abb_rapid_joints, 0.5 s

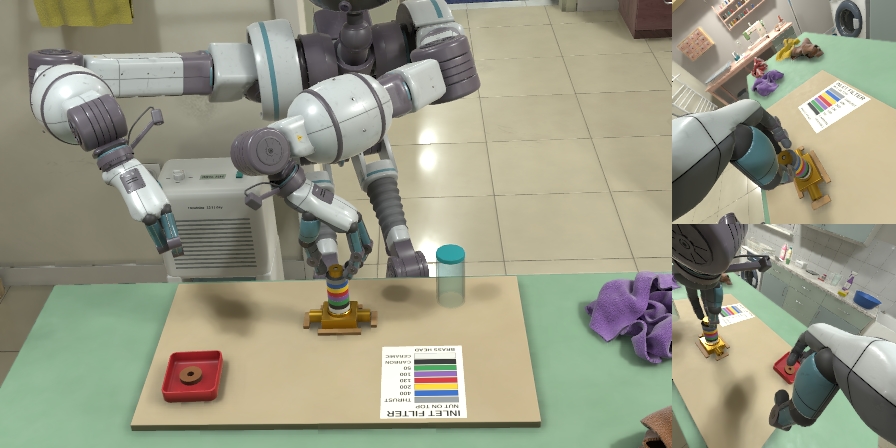R joints 0 105 48 98 109 -60 12, 735 -469 201, -3 22 -97, 98 18 1, 30, tips 24 24 133, 25 93 135, 8 54 93. L joints 145 -10 -101 59 87 -115 134, 806 -193 143, 0 -1 -100, -30 -95 1, 29, tips 21 -32 153, 34 -82 155, 9 -83 154. Torso joints 273. Camera 2145 -396 1103, -83 13 -54, 20 98 -8
T_ROB_R: MoveAbsJ [0.4,105.0,47.6,97.7,109.4,-59.8,11.9], vmax, fine, tool0;
T_ROB_R: g_MoveTo 29.5;
T_ROB_R: Set_thumb [24.3,23.7,133.4];
T_ROB_R: Set_index [24.7,93.1,134.7];
T_ROB_R: Set_middle [8.2,54.1,93.0];
T_ROB_L: MoveAbsJ [144.6,-9.6,-100.5,59.0,86.8,-114.9,133.6], vmax, fine, tool0;
T_ROB_L: g_MoveTo 29.5;
T_ROB_L: Set_thumb [21.3,-32.5,153.2];
T_ROB_L: Set_index [33.6,-82.1,154.6];
T_ROB_L: Set_middle [9.2,-82.6,154.2];
Set_torso [273.1];

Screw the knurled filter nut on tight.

T_ROB_R: MoveAbsJ [0.4,105.1,47.7,97.7,109.4,-59.7,11.9], vmax, fine, tool0;
T_ROB_R: g_MoveTo 29.7;
T_ROB_R: Set_index [24.7,93.1,134.6];
T_ROB_R: Set_middle [8.0,54.2,92.3];
T_ROB_L: MoveAbsJ [150.9,-20.1,-123.1,41.4,116.7,-115.4,146.5], vmax, fine, tool0;
T_ROB_L: g_MoveTo 20.6;
T_ROB_L: Set_thumb [21.4,-34.0,153.2];
T_ROB_L: Set_index [33.7,-74.8,154.7];
T_ROB_L: Set_middle [9.2,-74.2,154.2];
